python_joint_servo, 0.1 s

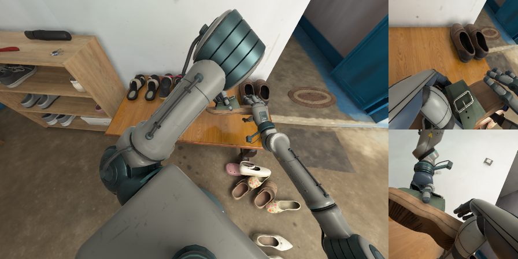R joints 55 26 105 90 -36 6 -83, 594 159 609, 41 68 -61, 41 46 79, 93, tips 15 -10 122, 22 103 119, 4 105 123, -13 105 120, -29 101 98. L joints 132 -13 -33 103 -113 68 144, 557 228 601, -4 -80 -60, -68 -42 60, 76, tips 17 8 122, 21 -81 123, 4 -83 123, -13 -87 120, -28 -102 98. Torso joints 462. Camera 101 47 1104, 39 36 -85, 68 -73 0
right.servo_j([0.958, 0.452, 1.841, 1.578, -0.631, 0.109, -1.445])
right.gripper.move(0.093)
right.move_thumb(0.015, -0.010, 0.122)
right.move_index(0.022, 0.103, 0.119)
right.move_middle(0.004, 0.105, 0.123)
right.move_ring(-0.013, 0.105, 0.120)
right.move_little(-0.029, 0.101, 0.098)
left.servo_j([2.303, -0.235, -0.568, 1.806, -1.968, 1.182, 2.516])
left.gripper.move(0.076)
left.move_thumb(0.017, 0.008, 0.122)
left.move_index(0.021, -0.081, 0.123)
left.move_middle(0.004, -0.083, 0.123)
left.move_ring(-0.013, -0.087, 0.120)
left.move_little(-0.028, -0.102, 0.098)
torso.move(0.462)

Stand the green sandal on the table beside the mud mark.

right.servo_j([0.971, 0.475, 1.829, 1.605, -0.624, 0.122, -1.442])
right.move_thumb(0.015, -0.011, 0.122)
right.move_ring(-0.012, 0.106, 0.120)
right.move_little(-0.029, 0.102, 0.098)
left.servo_j([2.303, -0.234, -0.568, 1.806, -1.967, 1.183, 2.515])
left.gripper.move(0.061)
left.move_thumb(0.014, -0.006, 0.123)
left.move_index(0.021, -0.065, 0.122)
left.move_middle(0.005, -0.075, 0.122)
left.move_ring(-0.012, -0.081, 0.120)
left.move_little(-0.028, -0.104, 0.097)
